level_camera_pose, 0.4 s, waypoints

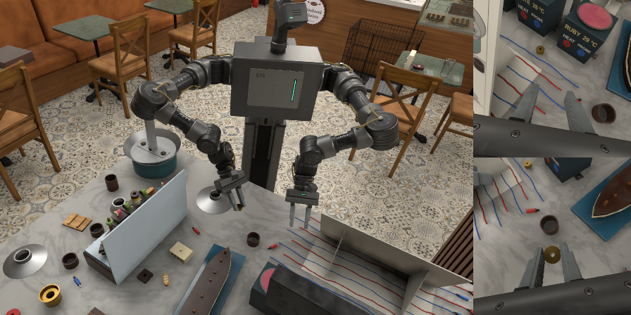R 59 913 819, 37 79 -49, -79 0 -61, 24. L 270 913 742, -9 72 -69, -99 -1 12, 40. Base. Camera 1036, 3 64 77, 100 -5 0
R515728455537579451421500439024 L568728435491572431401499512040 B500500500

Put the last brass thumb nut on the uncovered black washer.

R515728455537579450420500440015 L563738414526569433407500464040
